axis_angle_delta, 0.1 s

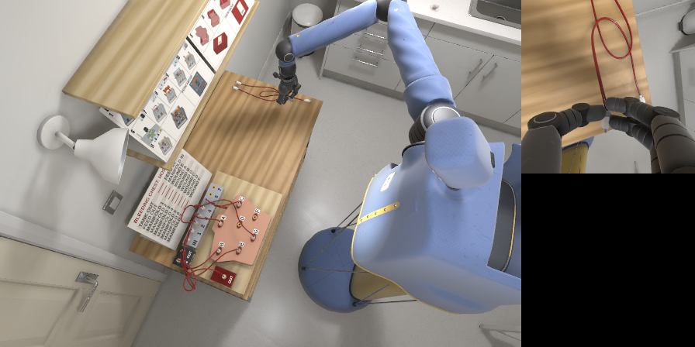R 638 -561 974, -5 -11 -99, -35 -93 12, 1, tips 0 -15 160, 15 5 159, -15 12 161. Base. Camera 389 439 2438, 14 -35 -93, -93 -37 0

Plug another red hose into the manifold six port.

position: 2.5 3.6 3.4; rotation: 0.12 0.11 -0.99 10.1; gripper: 0.0; thumb: 0.0 1.4 -0.9; index: 0.0 -0.7 -0.5; middle: 0.0 -1.3 -0.6
